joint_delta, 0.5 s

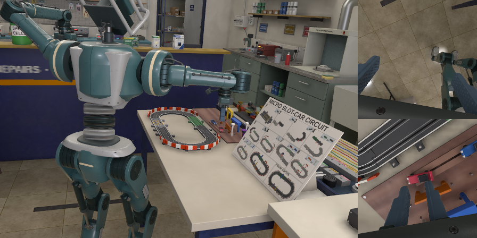R joints 82 71 -91 95 -94 81 -81, 445 -412 77, 0 0 -100, 96 27 0, 24. L joints 13 129 -9 107 128 -85 8, 326 445 320, 0 0 -100, 0 -100 0, 110. Torso joints 430. Base. Camera -1078 -675 581, 90 29 -33, 33 -94 6

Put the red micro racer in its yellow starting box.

R461488487482484451499538 B500500500
